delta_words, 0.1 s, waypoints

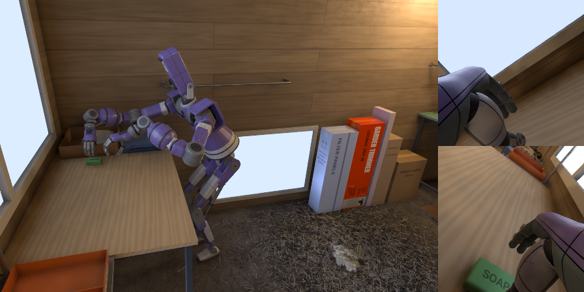R -726 759 1599, 1 100 -7, 16 -7 -98, 76, tips 15 1 124, 21 92 126, 4 92 125, -13 93 122. L -518 644 1351, -35 93 -13, 87 37 32, 31, tips 15 -24 124, 21 -70 125, 4 -70 125, -13 -70 121. Base. Camera 837, 1 40 92, 100 -2 0

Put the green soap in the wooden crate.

R left 1 down 24 tipaway 0 close 1t500500500i500500500m500500500r500500500 L ccw 1 open 1t500500500i500500500m500499500 B500500500
